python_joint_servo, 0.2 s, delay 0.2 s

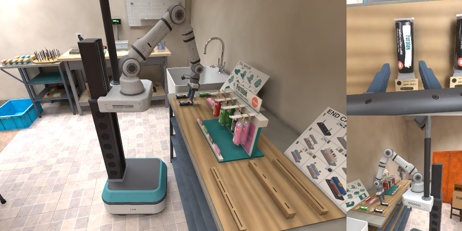R joints -23 43 117 4 30 8, 449 173 886, -17 -3 -98, -20 98 0, 51. Torso joints 606. Base. Camera 316 -1125 1491, 0 86 -51, 100 -1 -1
arm.servo_j([-0.401, 0.757, 2.036, 0.071, 0.522, 0.133])
arm.gripper.move(0.051)
torso.move(0.606)
base.move(0.000, 0.000, 0.000)

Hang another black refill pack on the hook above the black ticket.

arm.servo_j([-0.407, 0.856, 2.035, 0.107, 0.425, 0.146])
arm.gripper.move(0.048)
base.move(0.000, 0.000, 0.001)
